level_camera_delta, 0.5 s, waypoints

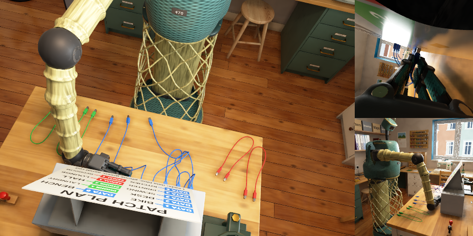R -78 1085 341, 94 0 -35, 0 100 1, 11. Base. Camera 1146, 10 86 49, 99 -12 0

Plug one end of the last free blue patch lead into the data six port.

R499500495500500500494
